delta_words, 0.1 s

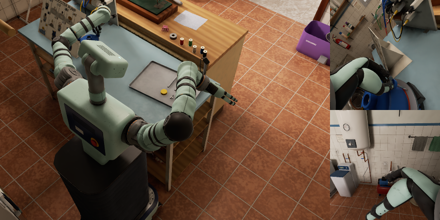R 259 959 839, 58 71 40, 59 -2 -81, 81, tips 13 -10 103, 18 89 104, 3 90 105. L -393 1200 1533, 0 100 0, 79 0 -62, 6, tips 13 -29 104, 20 -47 106, 5 -48 105. Base. Camera 1438, 1 79 62, 100 -1 0

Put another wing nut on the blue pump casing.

R right 0i500500500 L left 1 down 2 near 1 cw 19 close 6t499491497i499504499m500505498 B500500500
